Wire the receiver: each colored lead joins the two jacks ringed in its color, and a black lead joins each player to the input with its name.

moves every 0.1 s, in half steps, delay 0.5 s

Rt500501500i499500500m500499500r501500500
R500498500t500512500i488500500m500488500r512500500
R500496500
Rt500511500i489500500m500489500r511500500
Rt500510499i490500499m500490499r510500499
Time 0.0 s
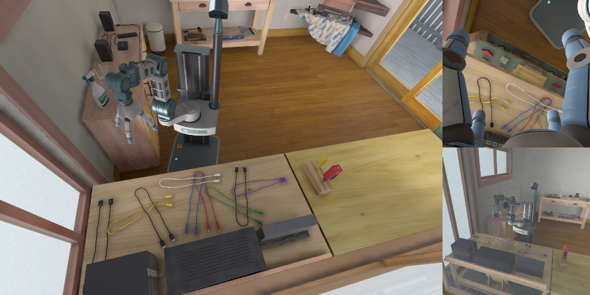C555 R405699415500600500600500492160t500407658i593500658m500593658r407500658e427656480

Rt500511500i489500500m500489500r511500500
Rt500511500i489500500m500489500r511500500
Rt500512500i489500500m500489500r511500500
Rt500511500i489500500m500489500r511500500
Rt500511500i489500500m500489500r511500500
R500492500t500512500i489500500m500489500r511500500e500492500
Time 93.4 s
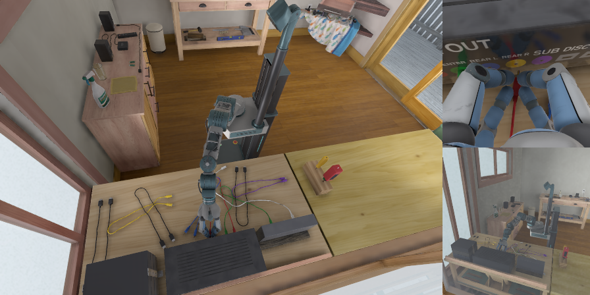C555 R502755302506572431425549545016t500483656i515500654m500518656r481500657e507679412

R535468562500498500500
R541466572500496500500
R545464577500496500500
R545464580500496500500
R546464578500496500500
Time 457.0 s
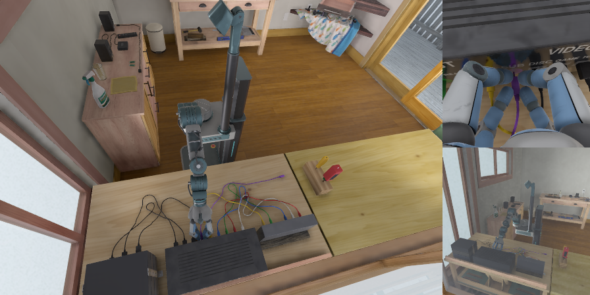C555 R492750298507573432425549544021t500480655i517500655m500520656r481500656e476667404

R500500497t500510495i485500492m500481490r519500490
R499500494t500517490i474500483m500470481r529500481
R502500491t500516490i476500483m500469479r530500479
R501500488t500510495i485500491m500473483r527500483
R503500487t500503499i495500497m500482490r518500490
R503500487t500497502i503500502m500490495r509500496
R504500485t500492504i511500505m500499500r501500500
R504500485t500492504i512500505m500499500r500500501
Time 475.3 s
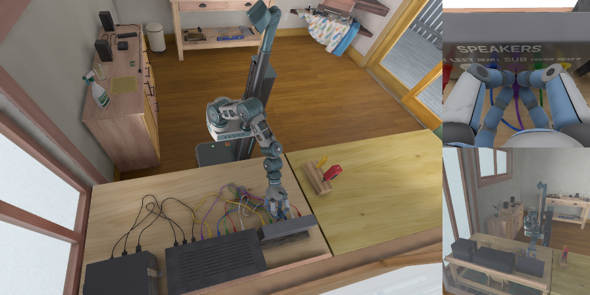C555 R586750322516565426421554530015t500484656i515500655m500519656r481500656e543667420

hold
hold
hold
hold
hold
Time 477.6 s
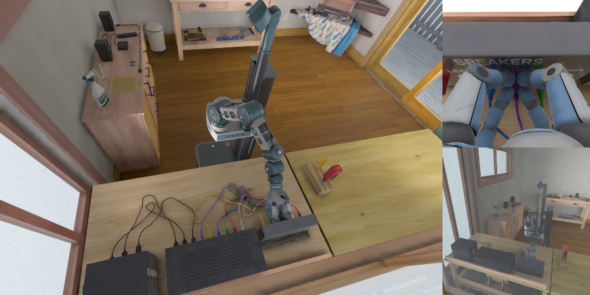C555 R587750318516566427421553530008t500489653i509500652m500516655r483500656e544669417

hold
R500500493t500512492i481500486m500472481r529500480
R500500497t500507495i488500491m500478486r523500486
Rt500494501i503500500m500494496r507500496
R499500504t500483504i518500505m500508501r493500501
R496498522t500482505i520500506m500511503r489500502
R490494543500498500500t500487504m500511503r489500502
R486480555i508500503
R486466552t500499500m500503500r498500500
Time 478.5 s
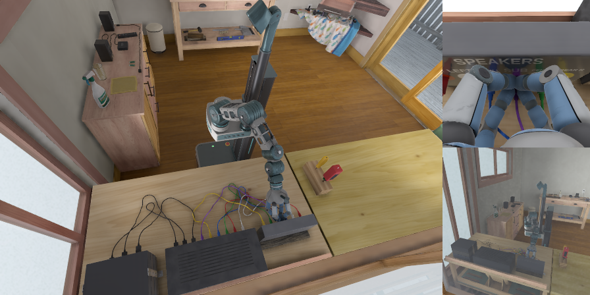C555 R587750318516566426421553530008t500489653i509500651m500516655r484500655e544669417

R489462547498500499500m500500499
R491464541t500501500i499500500m500499500r501500500
R493476525m500499500
hold
Rt500501500i499500500
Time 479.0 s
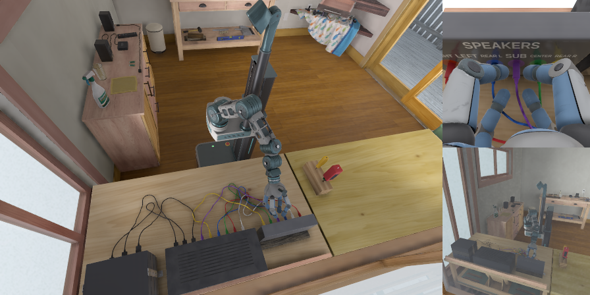C555 R585747326517565426421554529036t500472658i528500657m500527658r472500657e542665422

hold
hold
R497486518
R492472534t500496500i504500500m500504500r496500500
R487458550
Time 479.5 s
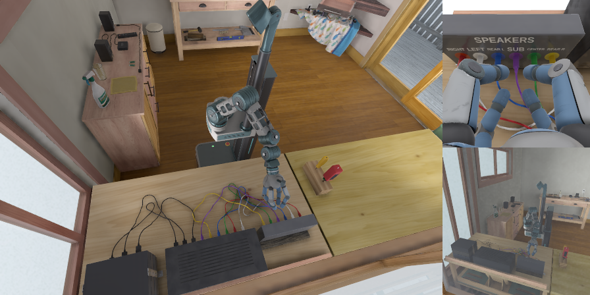C555 R583741333518564425421554528035t500473658i527500657m500527657r473500657e537658429

R486452557t500495500i506500500m500506500r495500500
R487450560t500486500i514500500m500514500r486500500
R485448562t500495500i506500500m500506500r495500500
R484448561t500486500i515500500m500515500r485500500
R485450559t500496500i505500500m500505500r495500500
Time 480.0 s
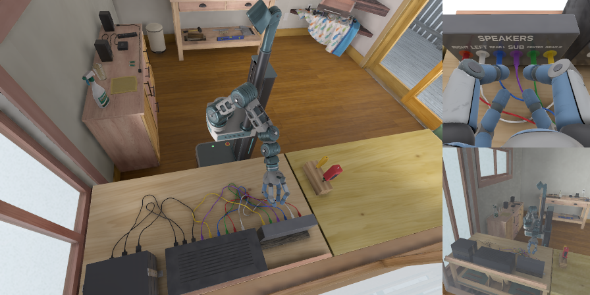C555 R582736339518564425421555528039t500471658i529500657m500529657r471500657e534654434

R488458552t500485500i516500500m500515500r484500500
R491468538t500477500i523500500m500523500r477500500
R495482519t500467500i533500500m500533500r467500500
Rt500463500i538500500m500539500r462500500
Rt500473500i528500500m500528500r472500500
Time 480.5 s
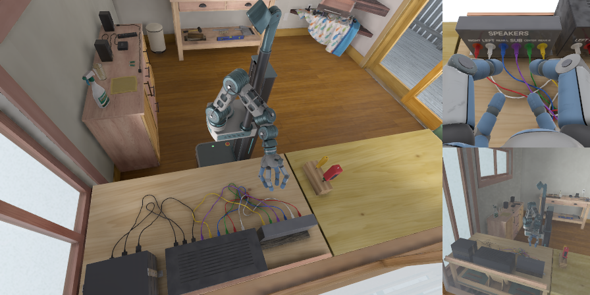C555 R578724353518564425421555528064t500458658i541500658m500541658r459500658e526648445

Ri520500499m500520499r480500499
Rt500493499
hold
hold
hold
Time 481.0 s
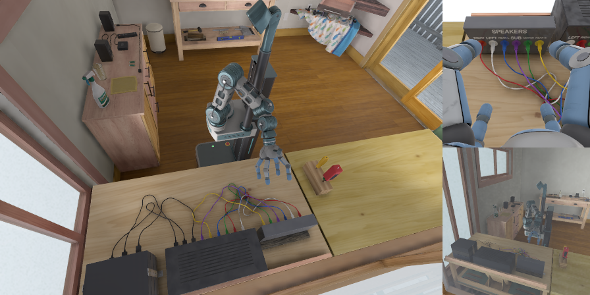C555 R577719360518564426421554528152t500413658i584500659m500584659r416500659e520645452

hold
hold
hold
hold
hold
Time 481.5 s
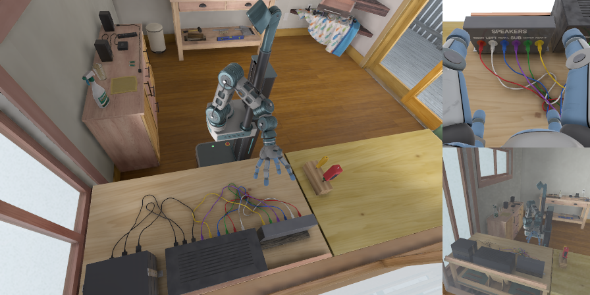C555 R577719360518564426421554528160t500407658i594500658m500593658r407500658e520645452

hold
hold
hold
hold
hold
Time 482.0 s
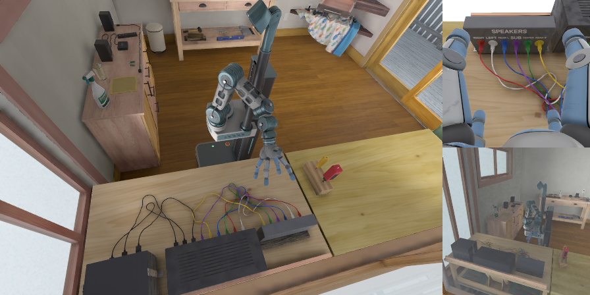C555 R577719360518564426421554528160t500407658i594500658m500594658r407500658e520645452

done
